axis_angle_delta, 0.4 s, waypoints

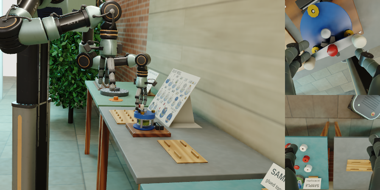R 384 -370 349, 3 0 -100, -50 87 -1, 126, tips 0 -75 146, 12 74 147, -12 74 147. L 359 277 155, 0 0 -100, -7 -100 0, 84, tips 0 51 146, 12 -50 147, -12 -50 147. Base. Camera 739 -1454 519, -21 96 -18, 97 22 7

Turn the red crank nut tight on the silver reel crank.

right position: 0.0 0.0 0.0; thumb: 0.0 0.0 0.0; index: 0.0 0.0 0.0; middle: 0.0 0.0 0.0
left position: 0.0 0.0 0.0; rotation: 0.00 0.01 1.00 28.5; gripper: 8.4; thumb: 0.0 0.0 0.0; index: 0.0 0.0 0.0; middle: 0.0 0.0 0.0
